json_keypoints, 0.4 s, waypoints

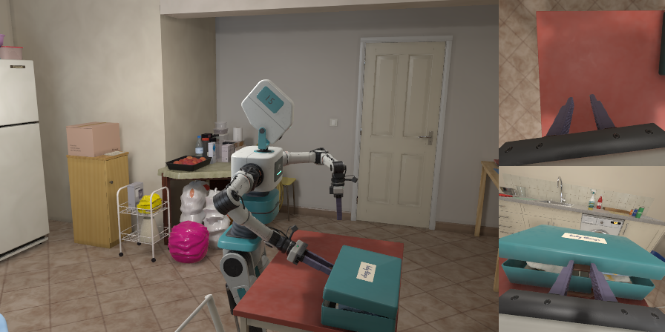R 438 -403 122, 93 -9 -37, -9 -100 0, 40. L 442 139 171, 8 0 -100, 5 -100 0, 40. Base. Camera 553 -2091 895, -25 95 -21, 97 26 0
{"right": {"points": [326.8, -392.7, 166.8, 440.5, -373.2, 122.3, 435.1, -432.6, 122.4]}, "left": {"points": [432.1, 139.4, 290.5, 443.4, 109.3, 171.0, 440.4, 169.4, 170.8]}, "base": [0.0, 0.0, 0.000]}

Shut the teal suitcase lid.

{"right": {"points": [323.8, -391.9, 161.2, 437.3, -375.3, 116.7, 432.4, -428.9, 116.8]}, "left": {"points": [432.1, 139.3, 290.4, 443.4, 109.2, 171.0, 440.4, 169.4, 170.7]}, "base": [-0.2, -0.1, 0.000]}
